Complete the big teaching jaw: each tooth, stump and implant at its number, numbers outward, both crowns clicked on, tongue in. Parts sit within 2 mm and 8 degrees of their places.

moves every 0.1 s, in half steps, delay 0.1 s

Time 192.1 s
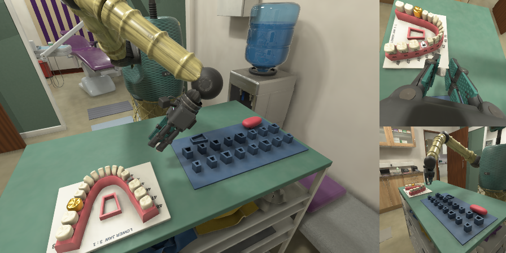C532 R474586364434575495492500600022e419487417

R474500467500538500500
R473500469500536500500
R473498469499536502500
R473500469499538502500
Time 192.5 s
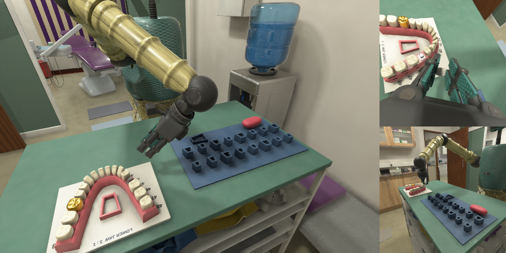C532 R469586358435575511516499599022e419491414

R473500469500538500500e506518492
R473500469500536500500e509514494
R473500469498536499500
R473500469497538500500
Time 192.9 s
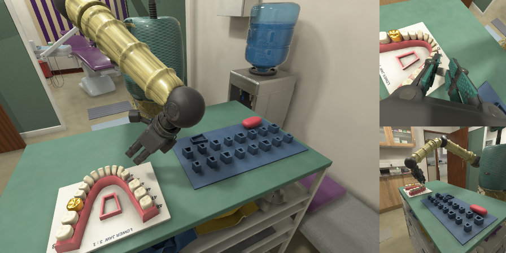C532 R463586350442575531546500589022e420497412

R473504469499538502500
R476512471500536500500
R485522482500524500500
R495528494500512500500
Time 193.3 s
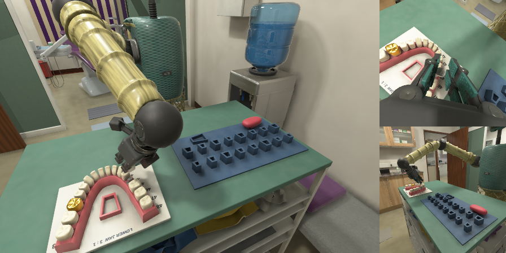C532 R458587344451575544567500575022e419502409

R500518500
R502504501500502500500
hold
hold
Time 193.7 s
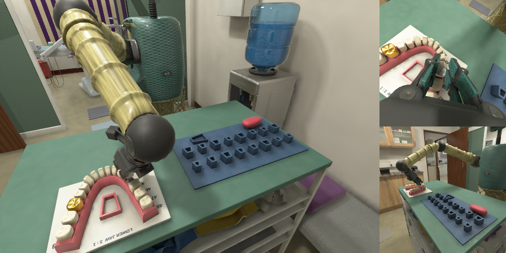C532 R457591343453575547571500570022e419506408

R499504502
R496508502
R496512502
R499514502
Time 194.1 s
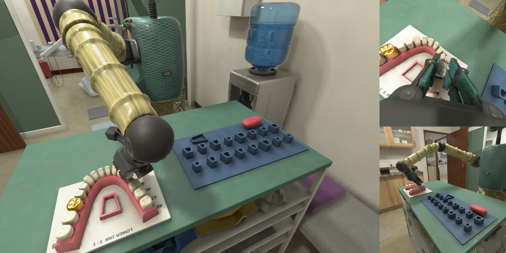C532 R457593344453575547571500570022e418506407

R502514501
R502514501
R502512501
R499516502e495512497
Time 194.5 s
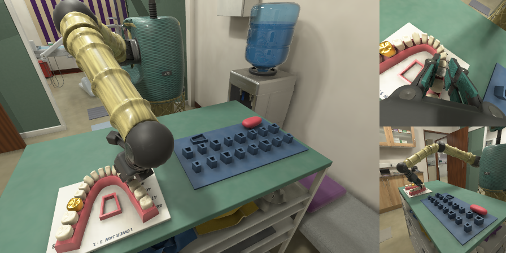C532 R457596344454575547571500570022e419508407

R500512500
R500510500
R500510503
R500514503
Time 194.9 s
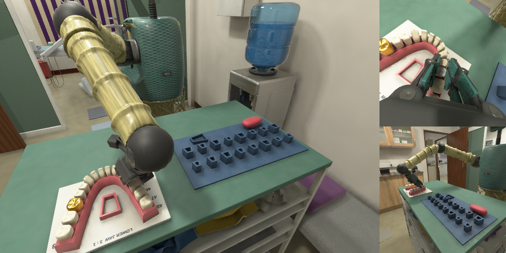C532 R457598344454575547571500570022e419509406

R499514502
R499516502
hold
hold
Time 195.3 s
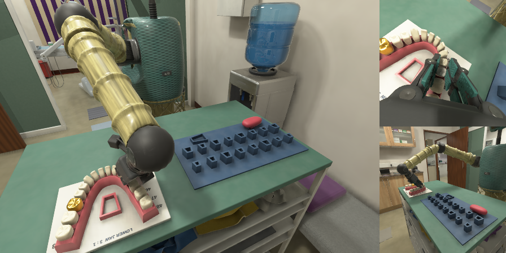C532 R457598344454575547571500570022e419509406

hold
R499508502500500500510
R499502502500500500508
R499498502
R502488501
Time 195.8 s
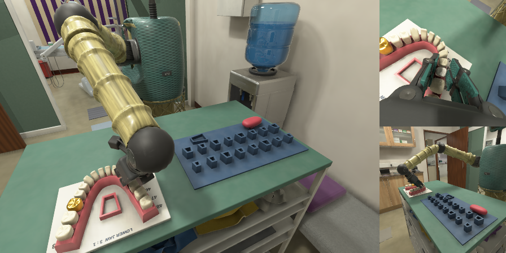C532 R457599344453575547571500570030e419509406

R502474501
R502464501
R500474500e481500496
R502490501e469522488
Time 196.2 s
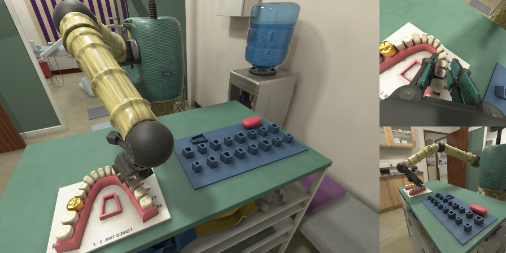C532 R457593344454575547571500571030e417507407

R498502499e469530485
Re470530486
Re470532486
R505492506500504500534
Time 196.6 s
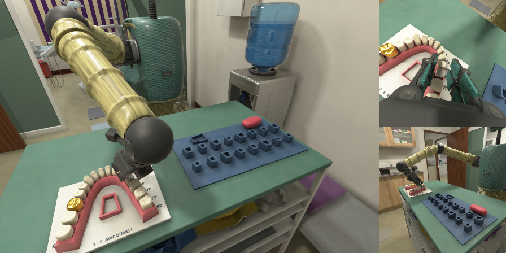C532 R457593343453575547571500571030e412512405

R517470514498512496500
R535454527495520494500
R555458546492528494500
R572476558490532493500e485470511
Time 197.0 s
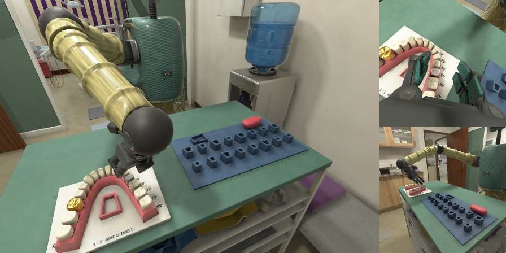C532 R462586348461578549578500563064e408508406

R578490560489534492500e484474508
R578498560489534492500e487476508
R578500562490534493500e489474512
R580500564490536493500e495472511
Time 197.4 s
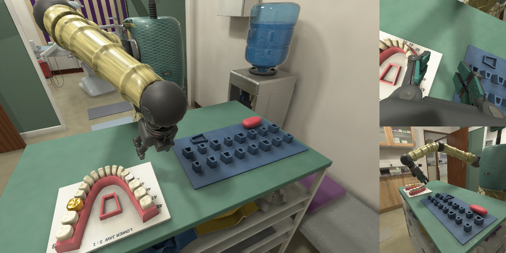C532 R478585360476584550591501542064e405502408

R581500562487536494500e496470512
R579498561486534495500e500468514
R578500562486534495500e506466516
R581500562488536496500e512466518
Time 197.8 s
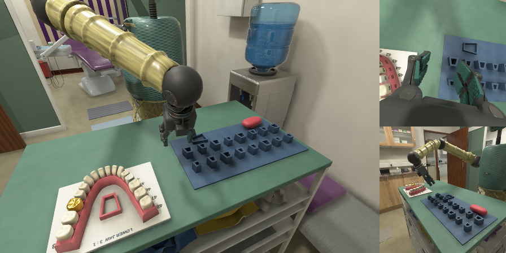C532 R493585372489588546598501521064e406497410

R581500562488536496500e518464520
R579498561487534498500e524460522
R578500562486534500500e532458525
R578500562486534500500e538456529
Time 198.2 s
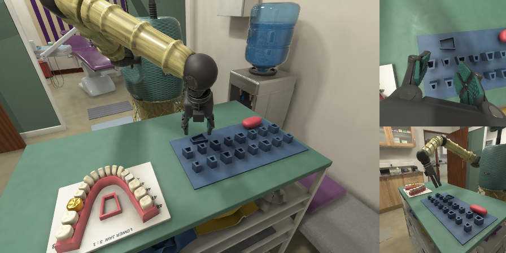C532 R512584386502593538600501492064e412487416

R578500562487534501500e547456533
R579498561487534501500e557454538
R579500561486534502500e565454543
R579500561488534504500
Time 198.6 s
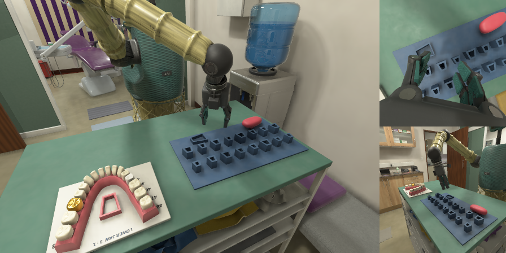C532 R529585399509596527594500467064e425477424

R577500561489534505500
R577500561489534505500
R578498562488534506500e589460568
R577500561488534506500e591468572
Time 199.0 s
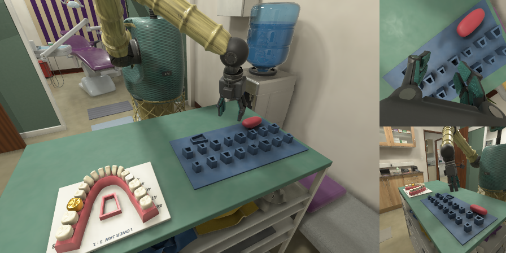C532 R546585412510598516583501444064e444468437

R577504561488532506500e595474577
R575512560490532508500e598484579
R575520560491534509500e600494580
R569532556491534509500e600508577
